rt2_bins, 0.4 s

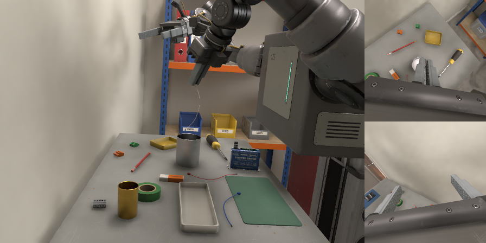R 474 -220 368, 74 61 -29, 64 -77 -1, 110. L 343 -75 249, 33 -43 -84, -79 -61 0, 5. Camera 408 795 325, -4 -97 -22, -100 3 6

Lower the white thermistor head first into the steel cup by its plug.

0 128 128 128 128 128 128 0 127 129 90 128 128 128 242
